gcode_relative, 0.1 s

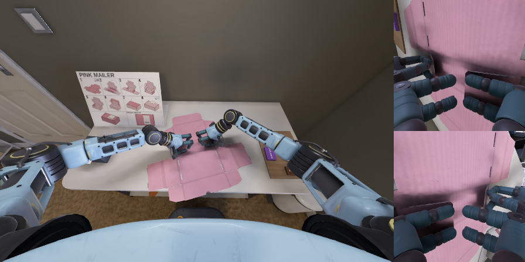R 468 -22 27, -17 63 -75, -19 73 66, 9, tips 19 -14 107, 19 12 106, -19 12 106, -19 -12 106. L 451 43 27, 16 -63 -76, -20 73 -65, 11, tips 19 15 107, 19 -12 106, -19 -11 106, -19 13 106. Base. Head 0 55. Camera 126 0 637, 57 0 -82, 0 -100 0

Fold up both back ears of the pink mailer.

T1 G91 G1 X1.9 Y-5.0 Z5.9 A-2.4 B-1.0 C0.0 S7.1
T1 M100 (index) 0.0 2.5 1.1
T1 M100 (middle) 0.0 2.4 1.1
T1 M100 (ring) 0.0 -2.0 1.6
T2 G91 G1 X-1.5 Y5.3 Z5.9 A2.5 B0.5 C-0.4 S7.5
T2 M100 (index) 0.0 -1.2 1.1
T2 M100 (middle) 0.0 -1.6 1.1
T2 M100 (ring) 0.0 1.2 1.1
